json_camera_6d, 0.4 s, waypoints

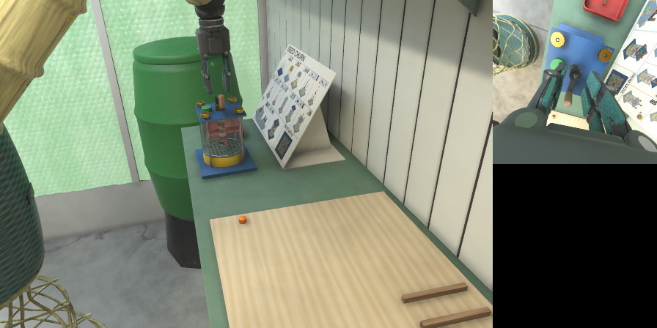R -80 -220 1080, 6 88 48, 97 -16 18, 35. Base. Camera 555, -6 -88 -47
{"arm": {"position": [-0.080, -0.220, 1.080], "rotation": [-0.233, -0.451, 0.862, 0.971, -0.163, 0.178], "gripper": 0.035}, "base": [0.000, 0.000, 0.000]}

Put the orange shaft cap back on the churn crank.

{"arm": {"position": [-0.059, -0.175, 0.971], "rotation": [-0.233, -0.449, 0.863, 0.971, -0.160, 0.179], "gripper": 0.035}, "base": [0.000, 0.000, 0.000]}
